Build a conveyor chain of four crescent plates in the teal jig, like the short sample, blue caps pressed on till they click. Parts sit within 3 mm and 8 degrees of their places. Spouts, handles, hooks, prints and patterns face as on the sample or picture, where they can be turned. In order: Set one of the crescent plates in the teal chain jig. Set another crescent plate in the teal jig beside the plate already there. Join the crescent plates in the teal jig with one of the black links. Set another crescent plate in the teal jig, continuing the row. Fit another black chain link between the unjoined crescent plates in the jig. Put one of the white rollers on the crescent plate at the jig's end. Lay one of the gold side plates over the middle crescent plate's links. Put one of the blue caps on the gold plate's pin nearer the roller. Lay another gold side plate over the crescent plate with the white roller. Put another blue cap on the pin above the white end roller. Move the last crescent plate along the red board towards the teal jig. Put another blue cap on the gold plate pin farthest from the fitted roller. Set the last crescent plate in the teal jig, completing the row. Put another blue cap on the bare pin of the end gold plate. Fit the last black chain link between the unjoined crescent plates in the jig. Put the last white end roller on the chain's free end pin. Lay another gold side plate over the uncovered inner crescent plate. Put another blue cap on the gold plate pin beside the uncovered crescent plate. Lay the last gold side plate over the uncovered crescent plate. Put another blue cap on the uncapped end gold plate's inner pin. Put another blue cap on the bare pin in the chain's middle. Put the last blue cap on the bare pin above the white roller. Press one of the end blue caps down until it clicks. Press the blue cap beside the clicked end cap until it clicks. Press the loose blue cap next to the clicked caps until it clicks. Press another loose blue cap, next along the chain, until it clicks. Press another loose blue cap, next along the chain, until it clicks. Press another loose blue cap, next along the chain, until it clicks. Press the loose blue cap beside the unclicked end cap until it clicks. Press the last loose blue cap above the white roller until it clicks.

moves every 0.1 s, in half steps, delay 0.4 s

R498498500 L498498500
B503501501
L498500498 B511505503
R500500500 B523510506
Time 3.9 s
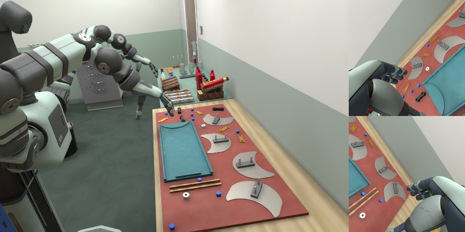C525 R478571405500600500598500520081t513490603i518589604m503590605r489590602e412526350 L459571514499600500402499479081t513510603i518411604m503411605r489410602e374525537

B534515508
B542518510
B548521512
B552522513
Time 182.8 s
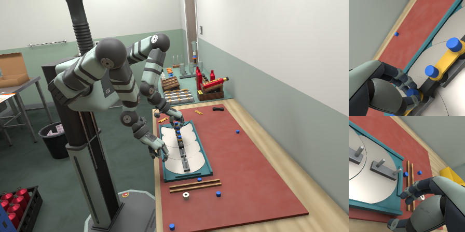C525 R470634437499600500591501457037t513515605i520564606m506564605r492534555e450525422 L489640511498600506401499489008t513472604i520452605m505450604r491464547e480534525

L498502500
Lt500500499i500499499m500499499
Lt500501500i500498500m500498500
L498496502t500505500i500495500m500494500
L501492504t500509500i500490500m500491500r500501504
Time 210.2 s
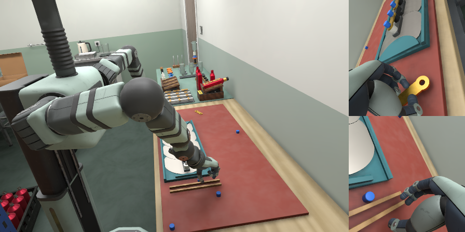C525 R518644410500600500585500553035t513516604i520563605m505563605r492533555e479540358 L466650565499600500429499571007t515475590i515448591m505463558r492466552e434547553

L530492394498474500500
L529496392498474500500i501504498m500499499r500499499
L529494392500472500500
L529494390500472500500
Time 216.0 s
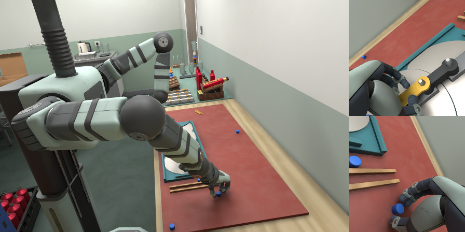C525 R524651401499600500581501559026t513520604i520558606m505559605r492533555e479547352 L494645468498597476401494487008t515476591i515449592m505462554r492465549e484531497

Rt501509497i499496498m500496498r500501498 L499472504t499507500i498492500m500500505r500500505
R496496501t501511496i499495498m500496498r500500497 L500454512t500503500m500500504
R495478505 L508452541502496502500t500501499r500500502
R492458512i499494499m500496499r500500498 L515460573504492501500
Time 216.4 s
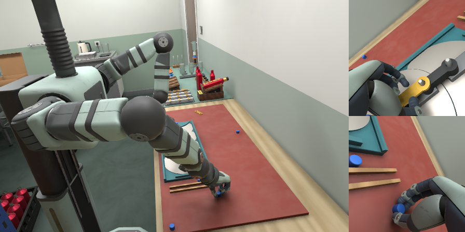C525 R524652401500600500581501559013t513526604i520551606m505551605r492533555e479548352 L494645468498597476401494487014t514480591i515444592m505463557r492466551e484531497

R482446534t501508498r500500498 L521480594506490501500m500500501
R471448557i499493498m500496498r500500498 L523500604506490501500
R460460575 L526510607507490503500
R456474584t501509497i499494498r500500498 L525512605507490503500
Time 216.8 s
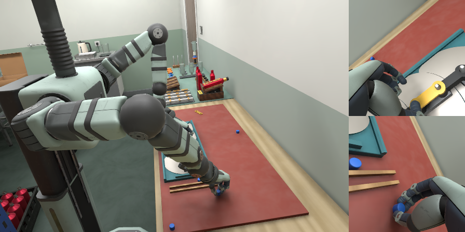C525 R524649401500600500581500559009t513529603i520551605m505550605r492534553e479546352 L496637474498597477401494485022t514485591i513437592m505463562r492466555e479523500

R453482589e511494563 L525512605508490500500
R453484589e509498565 L523512606508490500500
R451484589r500501498 L523512604506490501500
R451484589 L525510603506490501500
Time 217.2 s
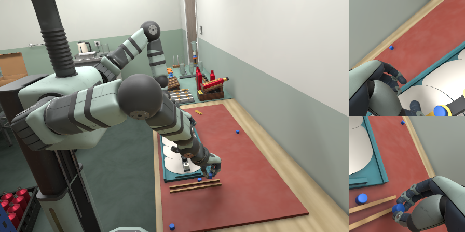C525 R518640415500600500581501559009t513528604i520550605m506549604r492534551e479538357 L501637496498598481403493478022t514485590i513437592m505463562r492466555e470520515

R453484589 L523510604508490500500
R452484587 L523510604508490500500
R455484582r500501499 L524510601508490500500
R460486575 L524512601506490501500
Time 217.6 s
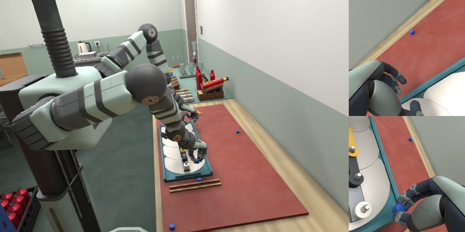C525 R510637432500600500581501559009t513528604i520550605m506549604r492534549e480536371 L507639516498599485404494471022t514485590i513437592m505463562r492466555e466523524

R467490560e490510553 L525510603508490498500
R477492539e497516527 L523510604508490498500
R487494517e502514510 L525510603508490500500
L524510599506490501500
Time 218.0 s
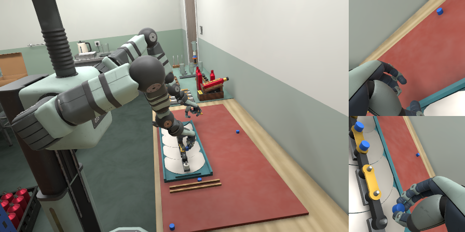C525 R500633453500600499581500559009t513528604i520550605m506549604r492535547e479535389 L513642541498600491407495463022t514485590i513437592m505463562r492466555e465527529

R498498498 L524512597508490498500
L520518590508492498500
L515522564506494499500
L507522537504496499500
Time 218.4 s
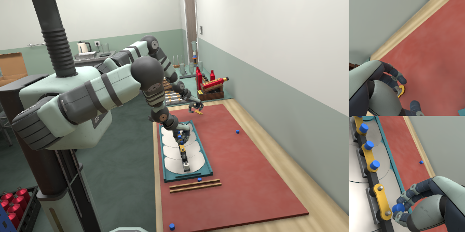C525 R496632460500600499581500559009t513528604i520550605m506549604r492536547e478537396 L519645564498600496410497456022t514485590i513437592m505463562r492466555e465536533

L503512514
hold
hold
hold
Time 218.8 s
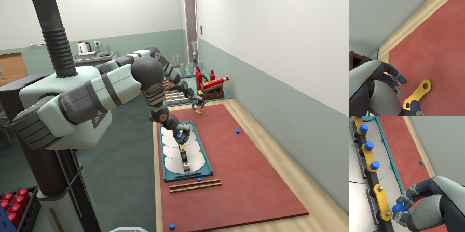C525 R496632461500600499581500559009t513528604i520550605m506549604r492536547e478537396 L523650581499600499413498451022t514485590i513437592m505463562r492466555e465549537

L498498498
R498500498
R499506496500502502500
R499516496503502505500
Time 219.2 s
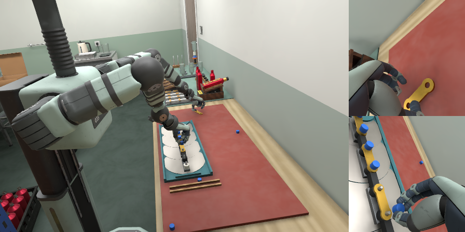C525 R496632460500600499581500559009t513528604i520550605m506549604r492536547e478537396 L524651582499600500413499451022t514485590i513437592m505463562r492466555e466552537

R499522496503500505500 L497496496
R499520496503500504500
R500512498
hold
